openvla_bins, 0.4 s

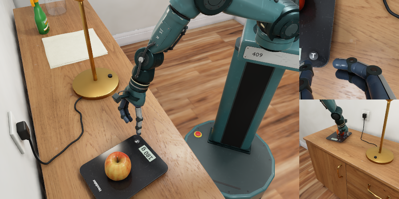R -79 65 831, -34 81 48, -71 -56 42, 36, tips 0 -64 122, 10 -14 109, -10 -13 111. Camera 1492, 0 -72 -70

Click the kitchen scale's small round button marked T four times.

119 142 135 128 128 128 75 128 128 128 128 126 120 128 126 121
